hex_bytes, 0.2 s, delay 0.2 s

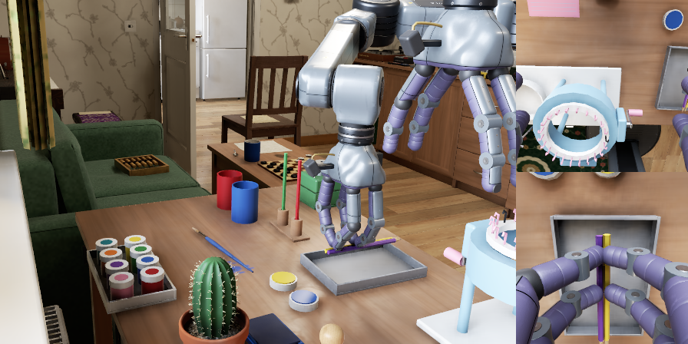R 168 391 883, 0 100 -1, -43 0 90, 0, tips 22 -5 174, 22 9 172, -22 11 175, -22 -9 174. L 245 174 657, 0 100 0, -42 0 91, 151, tips 22 88 176, 22 -88 176, -22 -88 176, -22 88 176. Camera 1220, 1 29 96, 100 -3 0

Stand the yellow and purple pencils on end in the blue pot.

8958605E686594C714FFF800800800800800800800800800800800800800800800800800800000800800800800800800800800800800800800
